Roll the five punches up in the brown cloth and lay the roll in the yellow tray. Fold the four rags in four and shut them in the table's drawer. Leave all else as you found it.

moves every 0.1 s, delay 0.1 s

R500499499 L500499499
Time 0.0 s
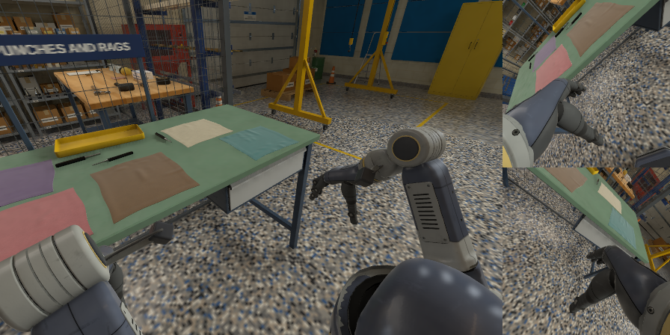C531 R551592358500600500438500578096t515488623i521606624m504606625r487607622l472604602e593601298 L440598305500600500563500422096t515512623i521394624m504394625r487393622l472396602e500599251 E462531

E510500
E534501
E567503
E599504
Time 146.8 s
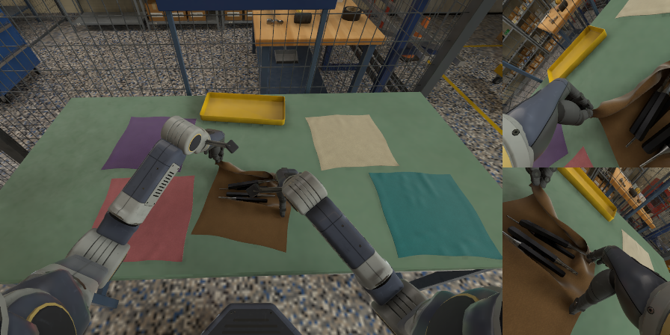C552 R523645339500600502500498600096t515487623i521605624m504608625r487607622l472604602e576626261 L474635366500600502475502403000t514459625i521449626m503451625r487453622l472451610e423615283 E500552

R500501502
R501501502e504497506
R501501502
R501502502i500501500
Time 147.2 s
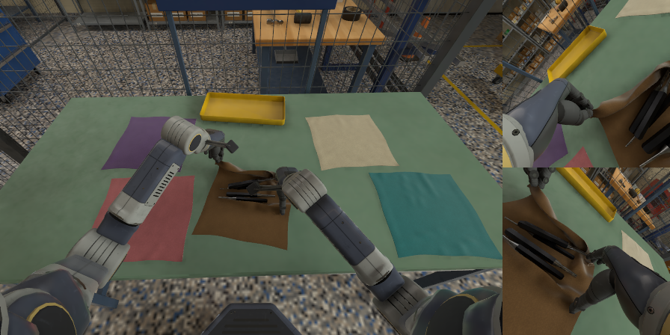C552 R523645340500600502500498600096t515487623i522604625m504604625r487607622l472604602e577626263 L474635366500600502475502403000t514459625i521449626m503451625r487453622l472451610e423615283 E500552

R501502502
R501501502
R501502503i500502499m499500500
R501502503i500503499m499501500
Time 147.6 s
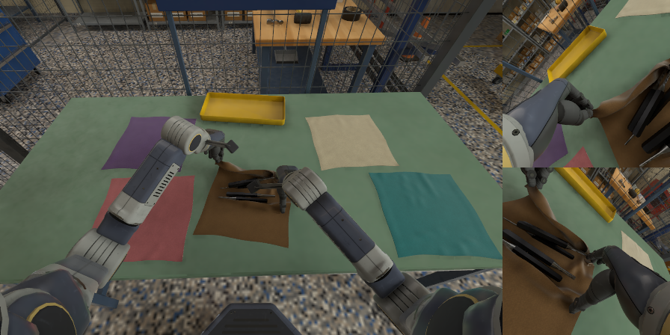C552 R524645342500600502500498600096t515487623i521603625m504604625r487607622l472604602e577625264 L474635366500600502475502403000t514459625i521449626m503451625r487453622l472451610e423615283 E500552

R501502502
R501502502i500504498m500502500
R501501502
R501501502
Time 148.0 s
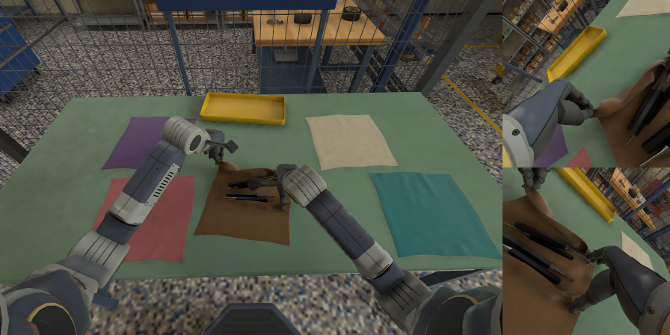C552 R524645343500600502500498600096t515487623i521604625m504606625r487607622l472604602e578625265 L474635366500600502475502403000t514459625i521449626m503451625r487453622l472451610e423615283 E500552

R501502502i500504499m500501501
R501502502
Ri500504498
R500502500t500501500m501500500
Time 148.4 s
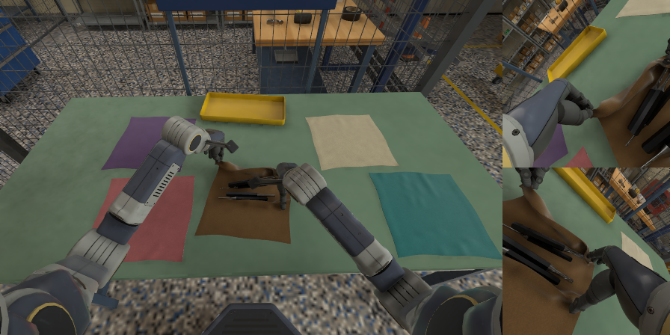C552 R524645344500600502500498600096t515487623i521607623m504607626r487607622l472604602e578624266 L474635366500600502475502403000t514459625i521449626m503451625r487453622l472451610e423615283 E500552

hold
hold
Ri500499501
R500501499i500498501
hold
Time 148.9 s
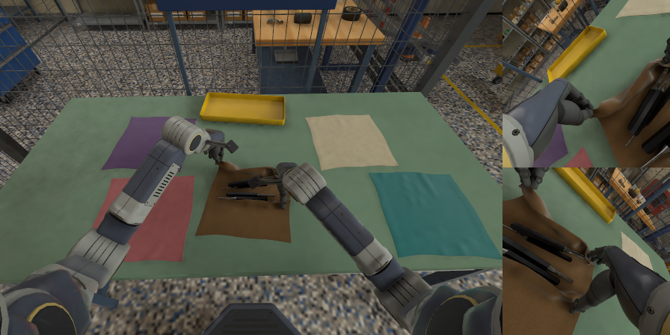C552 R524645344500600502500498600096t515488623i521607624m504607625r487607622l472604602e578624266 L474635366500600502475502403000t514459625i521449626m503451625r487453622l472451610e423615283 E500552

Ri500498501
hold
Rm500499500
hold
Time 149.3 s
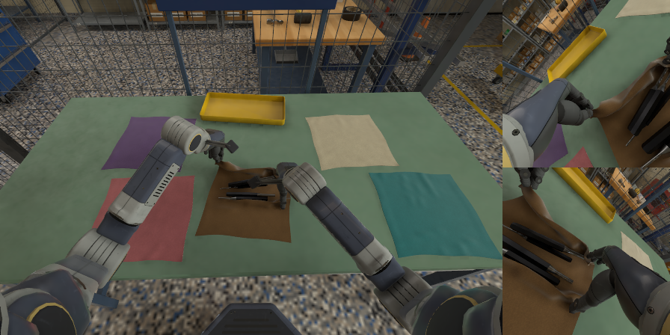C552 R524645344500600502500498600096t515488623i521606624m504607625r487607622l472604602e578624266 L474635366500600502475502403000t514459625i521449626m503451625r487453622l472451610e423615283 E500552

hold
Rm499499501
hold
hold
hold
hold
hold
Rm500499500
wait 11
Ri500501500
hold
hold
hold
hold
hold
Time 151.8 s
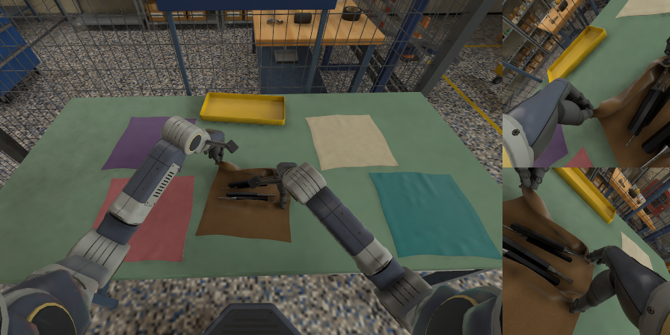C552 R524645344500600502500498600096t515488623i521605624m504607625r487607622l472604602e578624266 L474635366500600502475502403000t514459625i521449626m503451625r487453622l472451610e423615283 E500552

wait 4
Ri500502499
hold
hold
R500498499m501498501
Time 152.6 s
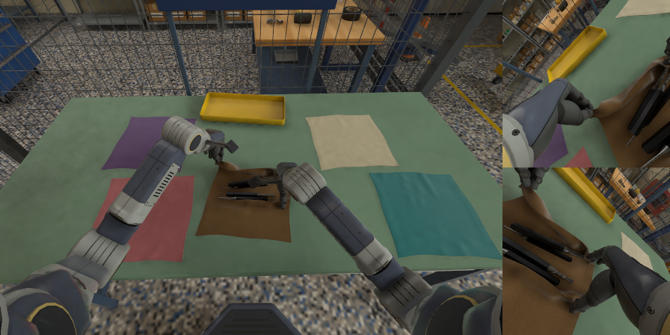C552 R524645344500600502500498600096t515488623i521604625m504606625r487607622l472604602e578624266 L474635366500600502475502403000t514459625i521449626m503451625r487453622l472451610e423615283 E500552

R500495498
R500490498
R500486499i500503499m500501499
R500485501i500502499
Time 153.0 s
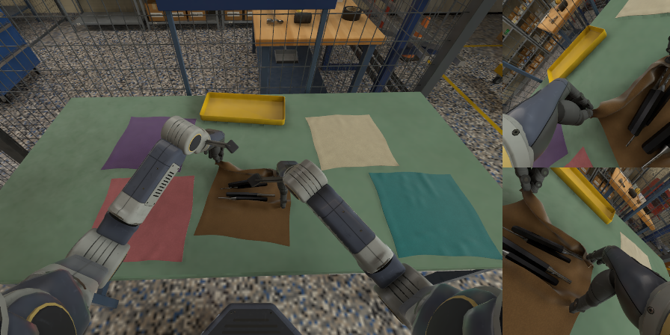C552 R524641344500600502500498600096t515488623i521604625m505605626r487607622l472604602e578623269 L474635366500600502475502403000t514459625i521449626m503451625r487453622l472451610e423615283 E500552

R500486503m499502499
R500487506500498499500
R499490509500496500500
R499492512500495500500
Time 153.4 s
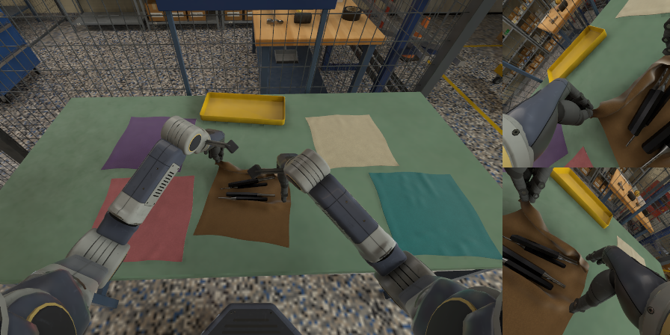C552 R524636347500600501496499600096t515488623i521601626m504607625r487607622l472604602e579620274 L474635366500600502475502403000t514459625i521449626m503451625r487453622l472451610e423615283 E500552

R499494513500495500500
R499495513501496500500e505490513
R499495513500496500500
R499495513500496500500
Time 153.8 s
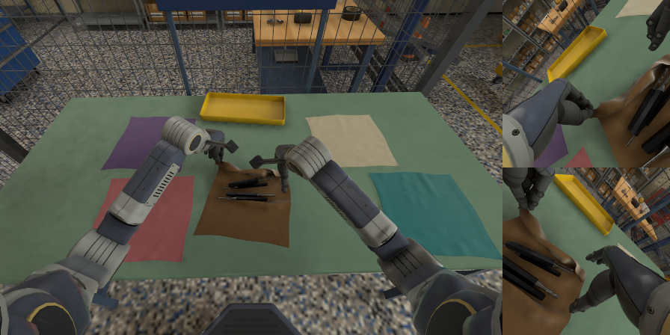C552 R523634354500600501489499599096t515488623i521601626m504607625r487607622l472604602e581616280 L474635366500600502475502403000t514459625i521449626m503451625r487453622l472451610e423615283 E500552

R499495512500496500500
R499495510501496500500
R499496508501497501500
hold
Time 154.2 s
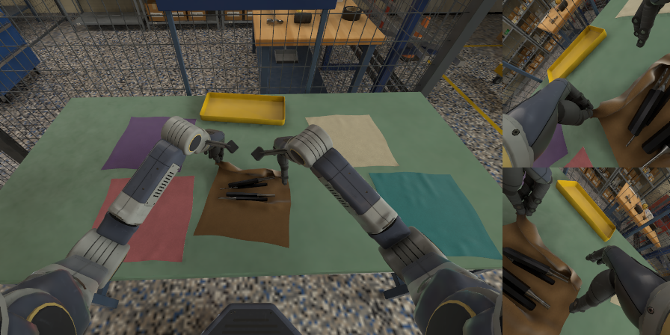C552 R523632358500600502484498599096t515488623i521601626m504607625r487607622l472604602e581614284 L474635366500600502475502403000t514459625i521449626m503451625r487453622l472451610e423615282 E500552

R500498500
R500499499
hold
hold
hold
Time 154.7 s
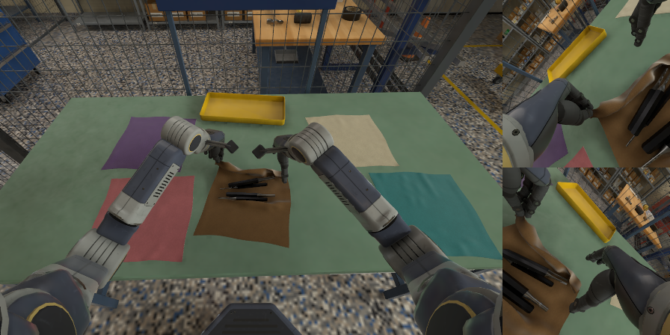C552 R523632358500600502484498599096t515488623i521601626m504607625r487607622l472604602e581614284 L474635366500600502475502403000t514459625i521449626m503451625r487453622l472451610e423615282 E500552

hold
R500500499
hold
hold
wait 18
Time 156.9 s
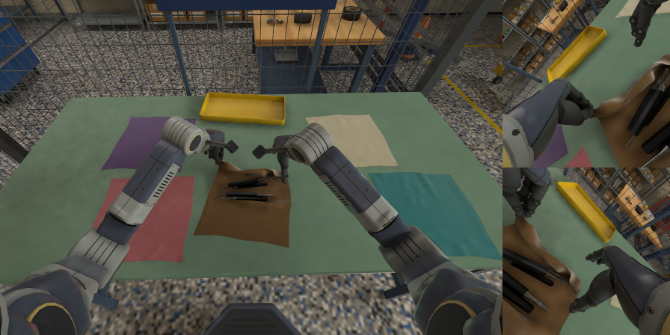C552 R523632358500600502484498599096t515488623i521602626m504607625r487607622l472604602e581614284 L474635366500600502475502403000t514459625i521449626m503451625r487453622l472451610e423615282 E500552

hold
hold
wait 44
R499500499500499500500t500512501i500496500m500493500r500494500l500496502
R497500499500498500500t500518501i500490500m500487500r500488500l500491505
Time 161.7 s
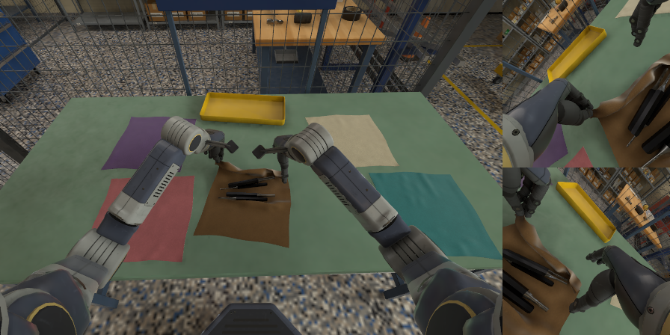C552 R523632358500600502484498599096t515488623i521602625m504606625r487607622l472604602e581614284 L474635366500600502475502403000t514459625i521449626m503451625r487453622l472451610e423615282 E500552

R496500499500497500500t500516501m500487500r500489500
R495500499500496500500t500514500i500494498m500487500r500489500l500494503
R494500500500496500500t499514500i500492499m500488500r500489500l500492503
R494499500500495500500t500513500i500488500m500488500r500489500l500490502
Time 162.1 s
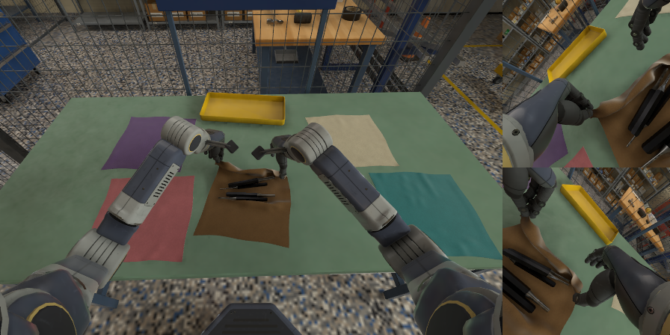C552 R520633358499600501479498598062t515511624i521590625m504588625r487590622l472593608e581613284 L474635366500600502475502403000t514459625i521449626m503451625r487453622l472451610e423615282 E500552

R493499499500495500500t500512500i500487500m500488500r500489500l500490501
R493500499500495500500t500509500i500488500m500488500r500488500l500487500
R493500499500495500500t500506500i500488500m500488500r500488500l500488500
R493500500500495500500t500501500i500495500m500495500r500489500l500489500
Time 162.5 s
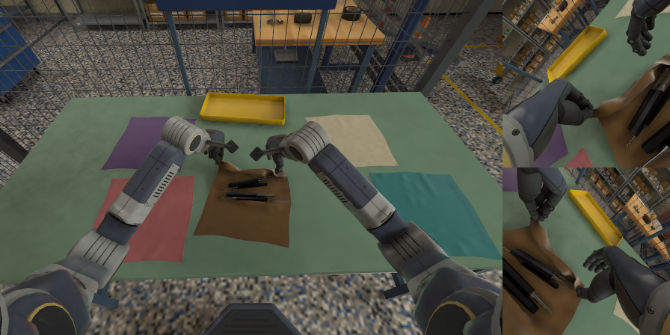C552 R518633358500600501472499596037t515523624i521575625m504574625r487577622l472579609e581612286 L474635366500600502475502403000t514459625i521449626m503451625r487453622l472451610e423615282 E500552

R493500500501494500500t500501500i500495500m500496500r500494500
R493500500501494500500t500502500i500498500m500499500
R493500499500495500500t501512497i500493498m500497499
R493499499500495500500t500503500i500498500m500499500
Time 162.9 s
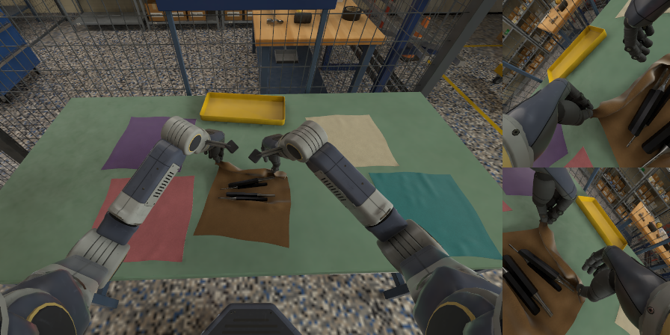C552 R515633359500600502464498593029t515525624i521569625m504569625r487569622l472571609e580612287 L474635366500600502475502403000t514459625i521449626m503451625r487453622l472451610e423615282 E500552

R493499499500495500500t501510498i500494499m500496499
R493500500500495500500t499494502i500502501m500500501
R494502500500495500500
R496504499500496500500t499493501
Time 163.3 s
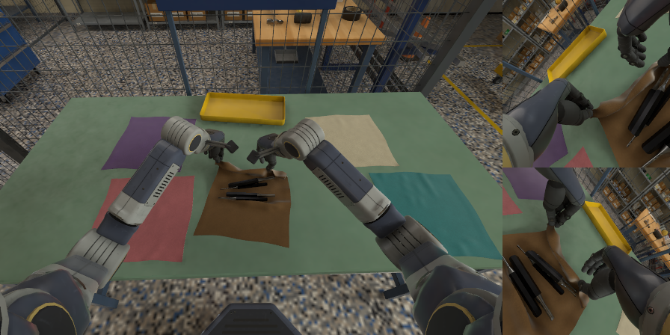C552 R511634359500600501456499590024t515528624i521567625m504567625r487569622l472571609e580611288 L474635365500600502475502403000t514459625i521449626m503451625r487453622l472451610e423615282 E500552

R497506499m500501500
R499507499
R500507499e502500499
R500506499
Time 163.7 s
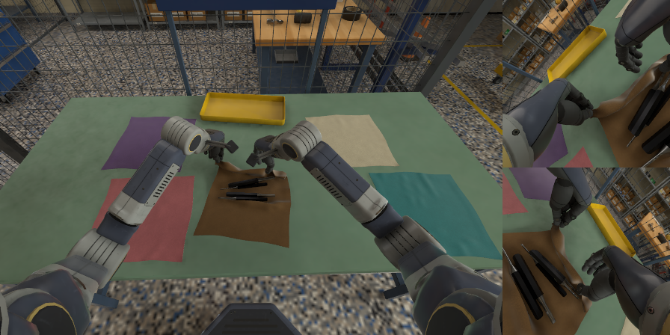C552 R511637359500600501454499589027t515526624i521568625m504568625r487569622l472571609e580611288 L474635365500600502475502403000t514459625i521449626m503451625r487453622l472451610e423615282 E500552

R500506499
R500506499
R500505499
R500504499
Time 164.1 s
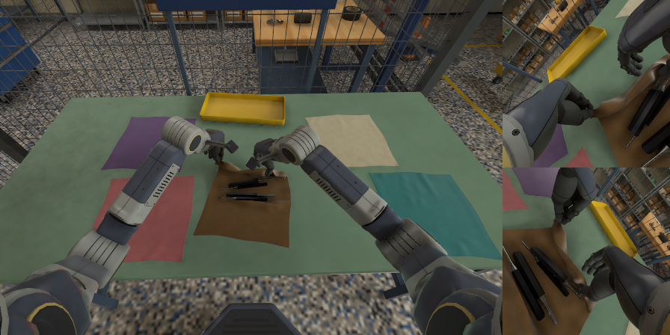C552 R510639359500600501454499589028t515526624i521568625m504568625r487569622l472571609e580612287 L474635365500600502475502403000t514459625i521449626m503451625r487453622l472451610e423615282 E500552

R501504499
R501503499
hold
hold
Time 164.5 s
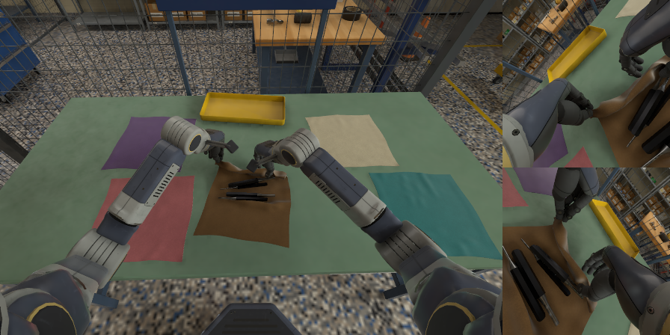C552 R511641359500600501454499589028t515526624i521568625m504568625r487569622l472571609e580613286 L474635366500600502475502403000t514459625i521449626m503451625r487453622l472451610e423615282 E500552

hold
Rt500505500i500495500m500495500r500494500l500495500
hold
Ri500495500m500495500r500494500l501495500
Rt500504500i500495500m500495500r500494500l501495500
